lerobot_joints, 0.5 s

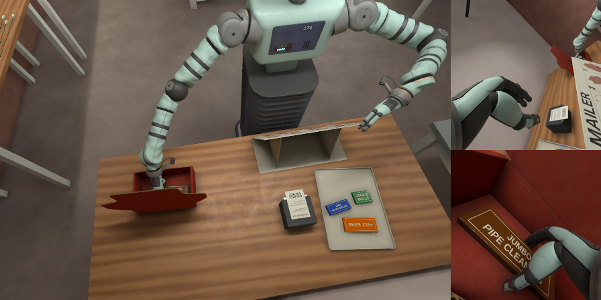R joints 25 57 -25 39 103 -40 -25, 474 -610 15, 0 0 -100, 100 -10 0, 73, tips 13 -4 104, 18 83 105, 3 81 105. L joints 32 73 -23 123 105 -41 -1, 440 166 340, 25 -43 -87, -49 72 -50, 26, tips 13 -20 105, 18 -59 105, 3 -59 106. Torso joints 320. Base. Camera 803 -330 1053, -43 2 -90, 13 99 -4
{"right_j1.pos": 25.5, "right_j2.pos": 56.6, "right_j3.pos": -24.6, "right_j4.pos": 39.1, "right_j5.pos": 102.6, "right_j6.pos": -39.6, "right_j7.pos": -25.1, "right_grip.pos": 91, "right_thumb_x.pos": 12.5, "right_thumb_y.pos": -4.1, "right_thumb_z.pos": 104.2, "right_index_x.pos": 18.1, "right_index_y.pos": 82.5, "right_index_z.pos": 105.0, "right_middle_x.pos": 3.3, "right_middle_y.pos": 80.6, "right_middle_z.pos": 104.8, "left_j1.pos": 32.1, "left_j2.pos": 72.6, "left_j3.pos": -23.4, "left_j4.pos": 123.2, "left_j5.pos": 104.9, "left_j6.pos": -41.3, "left_j7.pos": -1.4, "left_grip.pos": 32, "left_thumb_x.pos": 12.6, "left_thumb_y.pos": -19.9, "left_thumb_z.pos": 104.7, "left_index_x.pos": 17.9, "left_index_y.pos": -58.7, "left_index_z.pos": 105.4, "left_middle_x.pos": 3.2, "left_middle_y.pos": -58.5, "left_middle_z.pos": 105.6, "t1.pos": 319.9, "forward.pos": 0.0, "left.pos": 0.0, "turn_left.pos": 0.0}

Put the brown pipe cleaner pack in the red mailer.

{"right_j1.pos": 21.3, "right_j2.pos": 66.8, "right_j3.pos": -26.5, "right_j4.pos": 55.4, "right_j5.pos": 99.2, "right_j6.pos": -42.0, "right_j7.pos": -8.4, "right_grip.pos": 86, "right_thumb_x.pos": 12.6, "right_thumb_y.pos": -1.8, "right_thumb_z.pos": 104.1, "right_index_x.pos": 18.1, "right_index_y.pos": 79.9, "right_index_z.pos": 104.9, "right_middle_x.pos": 3.3, "right_middle_y.pos": 81.5, "right_middle_z.pos": 105.6, "left_j1.pos": 31.9, "left_j2.pos": 72.8, "left_j3.pos": -23.2, "left_j4.pos": 123.4, "left_j5.pos": 104.9, "left_j6.pos": -41.1, "left_j7.pos": -1.4, "left_grip.pos": 32, "left_thumb_x.pos": 12.8, "left_thumb_y.pos": -20.4, "left_thumb_z.pos": 104.6, "left_index_x.pos": 17.8, "left_index_y.pos": -58.0, "left_index_z.pos": 105.1, "left_middle_x.pos": 3.2, "left_middle_y.pos": -58.5, "left_middle_z.pos": 105.7, "t1.pos": 319.9, "forward.pos": 0.0, "left.pos": 0.0, "turn_left.pos": 0.0}
